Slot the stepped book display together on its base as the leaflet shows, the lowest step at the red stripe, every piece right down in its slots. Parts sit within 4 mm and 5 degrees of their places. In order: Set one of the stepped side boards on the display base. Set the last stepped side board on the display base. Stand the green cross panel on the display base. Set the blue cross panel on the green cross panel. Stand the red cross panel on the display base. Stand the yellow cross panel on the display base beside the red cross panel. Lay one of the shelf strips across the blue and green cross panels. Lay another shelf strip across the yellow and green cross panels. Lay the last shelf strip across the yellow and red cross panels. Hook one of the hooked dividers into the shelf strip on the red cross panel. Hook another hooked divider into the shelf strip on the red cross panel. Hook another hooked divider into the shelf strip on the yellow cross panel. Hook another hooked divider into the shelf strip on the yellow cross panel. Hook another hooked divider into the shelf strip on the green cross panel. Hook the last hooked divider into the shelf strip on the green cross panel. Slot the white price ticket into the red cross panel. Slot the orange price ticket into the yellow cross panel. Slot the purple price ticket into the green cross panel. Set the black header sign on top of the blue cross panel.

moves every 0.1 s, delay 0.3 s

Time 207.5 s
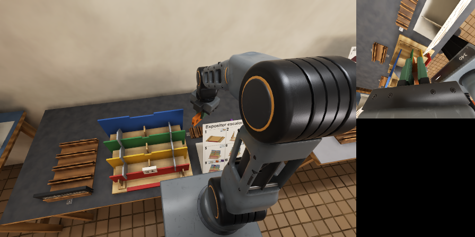C555 R522636348501600500567500426012e535537280

R451501474499517501500
R452504474499517501500
R453509475500516501500
R454515476500516501500
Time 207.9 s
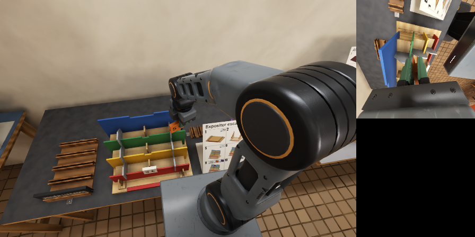C555 R501636337501600500546500411012e533536276

R459522479499514501500
R467529483499511501500
R477535488500508500500
R486537493500505500500
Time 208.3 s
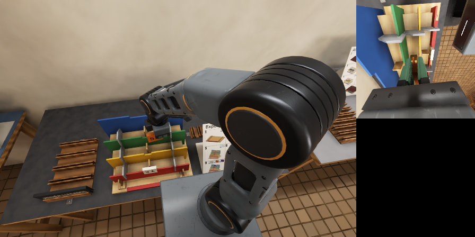C554 R482642327501600500524500403012e527538280

R494533497
R498525499500501501500
R499514500
R500506500
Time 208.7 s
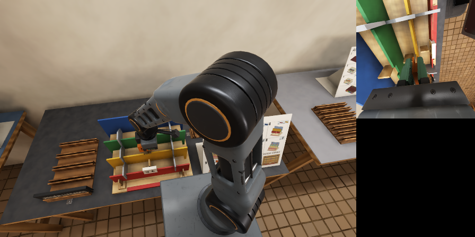C554 R475656323501600500516500401012e518541286

hold
hold
hold
R500502500
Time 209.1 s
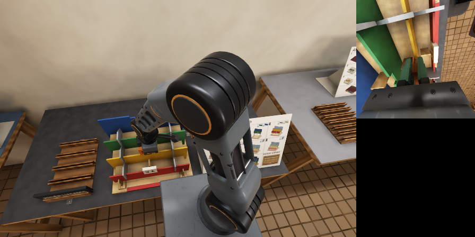C554 R475661323500600500516500401012e513543290

R500504500
R500506500
R500508500
R500511500
R500513501
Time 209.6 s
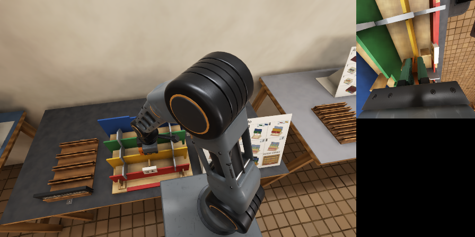C555 R475662323500600500516500401012e512543290

R500512500
R500510500
hold
R500502500
